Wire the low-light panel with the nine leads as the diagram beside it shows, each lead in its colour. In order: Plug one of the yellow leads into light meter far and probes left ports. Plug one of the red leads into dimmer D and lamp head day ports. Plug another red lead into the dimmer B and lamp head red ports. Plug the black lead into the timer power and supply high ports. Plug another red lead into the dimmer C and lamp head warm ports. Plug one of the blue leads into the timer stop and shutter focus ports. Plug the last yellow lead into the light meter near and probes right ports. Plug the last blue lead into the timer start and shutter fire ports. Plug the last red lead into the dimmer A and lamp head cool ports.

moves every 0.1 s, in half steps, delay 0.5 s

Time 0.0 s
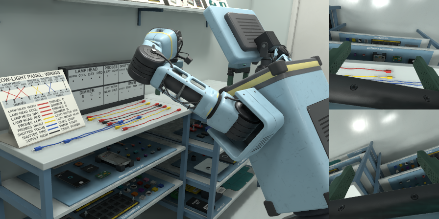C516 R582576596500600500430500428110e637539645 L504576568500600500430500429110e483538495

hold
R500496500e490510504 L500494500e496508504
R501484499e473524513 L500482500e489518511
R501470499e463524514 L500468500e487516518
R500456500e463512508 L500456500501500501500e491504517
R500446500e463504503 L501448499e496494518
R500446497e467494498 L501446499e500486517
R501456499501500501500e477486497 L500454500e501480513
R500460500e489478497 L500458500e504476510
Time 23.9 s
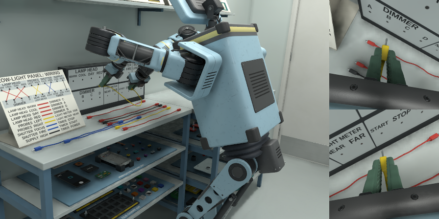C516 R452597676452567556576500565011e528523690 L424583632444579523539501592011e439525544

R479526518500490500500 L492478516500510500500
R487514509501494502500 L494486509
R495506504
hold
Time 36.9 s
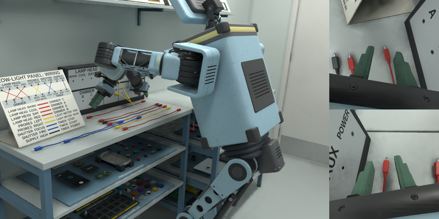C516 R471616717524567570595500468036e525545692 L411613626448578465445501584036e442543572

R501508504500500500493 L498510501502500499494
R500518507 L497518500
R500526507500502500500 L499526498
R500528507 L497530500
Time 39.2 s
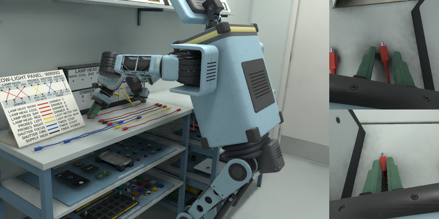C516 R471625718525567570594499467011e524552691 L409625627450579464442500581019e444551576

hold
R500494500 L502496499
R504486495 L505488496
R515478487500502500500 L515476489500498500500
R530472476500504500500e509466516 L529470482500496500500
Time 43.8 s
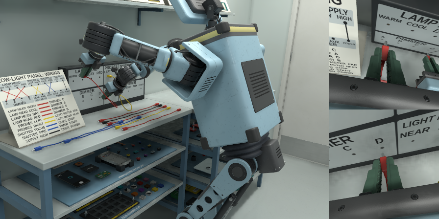C516 R422607658440567544558500581011e514541671 L404571618450579536558500581011e442521521

hold
R498500501
R495502504
R494502505
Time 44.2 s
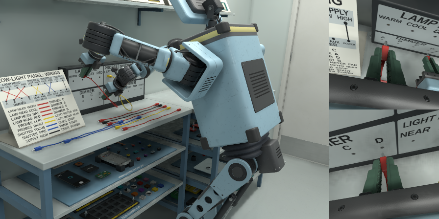C516 R422607658440567544559500581011e514541672 L404571618450579536558500581011e442521521

R493500507
R493500507
R492502506
R490502507
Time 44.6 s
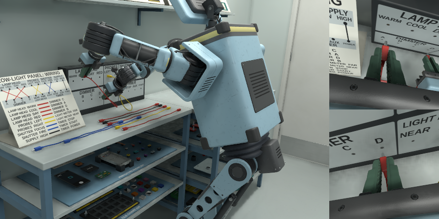C516 R421607658440567544559500581011e514541671 L404571618450579536559500581011e442521521

R490500507
R491498509
R488498511
R487498512
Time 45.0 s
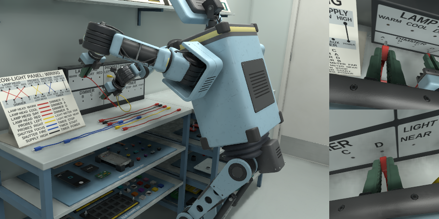C516 R420607660440567544559500581011e514542671 L404571618450579536559500581011e442521521

R485500513
R482500516
R479500518
R482500516
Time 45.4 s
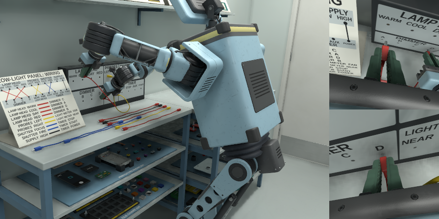C516 R419608660440567543559500581011e514543670 L404571618450579536559500581011e442521521

R477500519
R475500520
R495502504501500502500
hold
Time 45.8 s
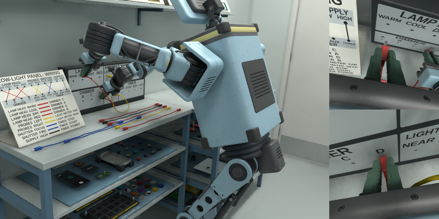C516 R417608661440568543559500581011e514544670 L404571617450579536559500581011e442521521

R495502504
hold
hold
hold
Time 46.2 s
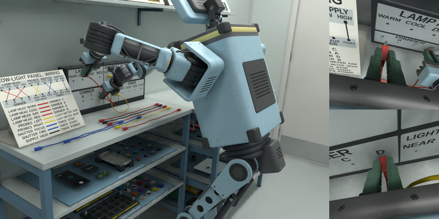C516 R417607661441568543559499581011e514544670 L405571617450579536559500581011e442521521

R498500504501500504500
R500500503
hold
hold
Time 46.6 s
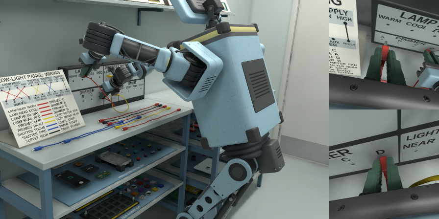C516 R417608661441568544559499581011e514544670 L404571618450579536559500581011e442521521

hold
hold
hold
hold
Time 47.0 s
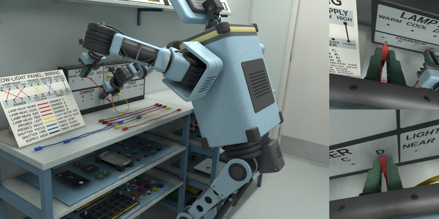C516 R417608661440567544559500581011e514543671 L404571618450579536559500581011e442521521

R500500503500500500510
hold
hold
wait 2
R506494495
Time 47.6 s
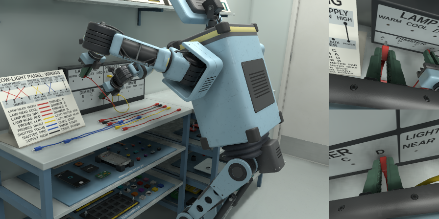C516 R417608661440567544559500581012e514544671 L404571618450579536559500581011e442521521

R513486491
R521474485
R532464477
R540456471
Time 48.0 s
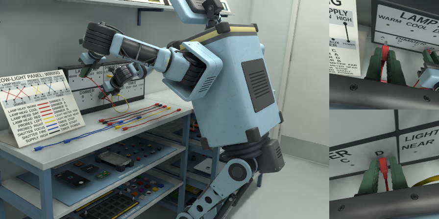C516 R417607661440567544559500581021e514544671 L404571618450579536559500581011e442521521

R542454469
R542452469e509454506
R544452473500502500500e512454506
R549458492499508498500e515456511 L507502510
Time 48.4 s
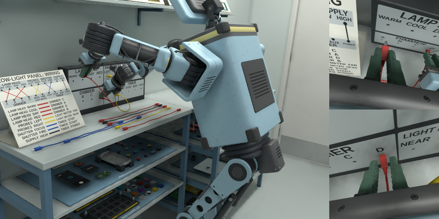C516 R421603659440567544559500581021e515538673 L404571618450579536559500581011e442521521

R555462514498514497500e522460524 L519504526
R563470543495524496500 L532510548
R568470569493532497500 L546510570
R573474583493536497500 L552516578
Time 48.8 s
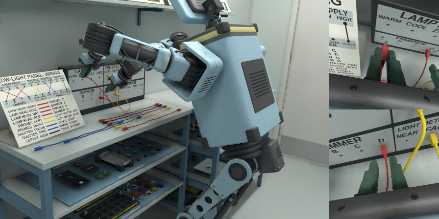C516 R431593652439567544559500581021e518528676 L404571618450579536559500581011e442521521

R574474585495538496500e542474548 L548518579e498488583
R576476584494540495500e546472546 L529518568
R576476584494540495500 L509518550
R576476584494538495500 L490516534
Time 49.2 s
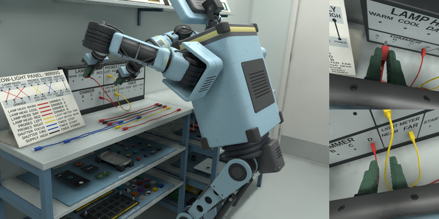C516 R444585657447569550569501572021e524521684 L409573625450579536559500581011e441520531

R576474584495538496500 L479512525
R577476582493538497500 L480510517
R576476581492538496500e558484539 L486506508
R574474578494538495500 L495504504
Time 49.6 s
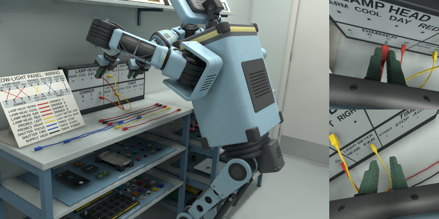C516 R460579676464572559587503550021e534516695 L418577641450579536559500581011e440519546

R569476571495534496500
R552484554496526498500 L500500500
R533490535498518497500
R516494518
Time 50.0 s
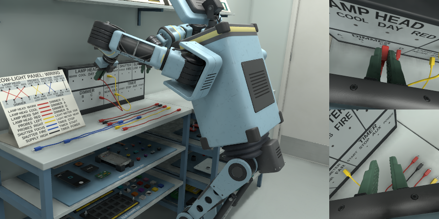C516 R477574693483576563597502523021e547513705 L414579646450579536559500581011e440521550

hold
hold
hold
R500500500
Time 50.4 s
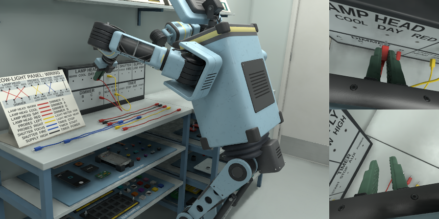C516 R490569707499579562600500501021e556512710 L414580647450579536559500581011e440522550

L497500502
L494500505
L494500505
L492500506
L490500507
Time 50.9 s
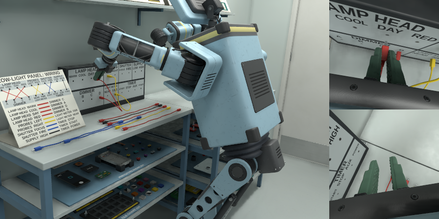C516 R491569708501579562600500499021e557512711 L414580646450579536559500581011e440521550

L490500507
L492500506
L490498507
L489500508
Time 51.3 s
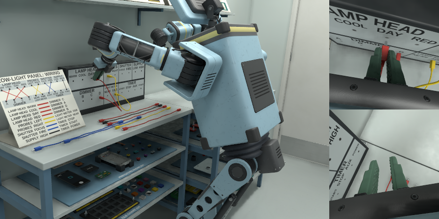C516 R491569708501579562600500499021e557512711 L412580648450579536559500581011e440522551

L485500511
L484500512
L482500513
L481500514
